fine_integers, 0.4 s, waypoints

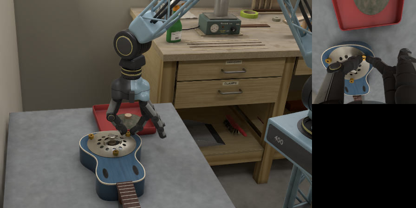R 535 -321 86, 1 1 -100, -94 34 -1, 6, tips 0 -16 175, 30 106 171, 0 14 177, -30 102 173. Camera 1017 730 780, -42 -78 -46, -89 45 7
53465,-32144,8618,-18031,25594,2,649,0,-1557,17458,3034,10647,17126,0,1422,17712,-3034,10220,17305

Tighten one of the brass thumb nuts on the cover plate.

53530,-32060,8627,-18078,25573,19,704,0,-1663,17462,3034,10744,17129,0,1519,17713,-3034,10183,17324
